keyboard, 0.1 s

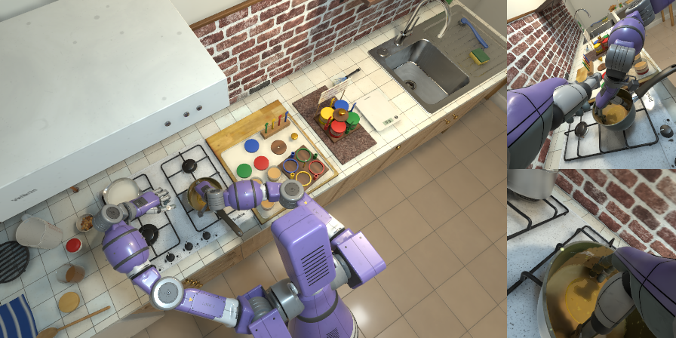R -212 1334 435, 0 100 0, -61 0 79, 85, tips 15 -3 125, 24 97 125, 6 97 125, -10 40 66. L -345 1110 312, 8 100 5, -66 9 -75, 0, tips 65 -95 80, 23 -80 105, 5 -84 111, -13 -79 106. Base. Camera 1411, 1 92 40, 100 -1 0

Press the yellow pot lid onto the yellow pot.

R> f1
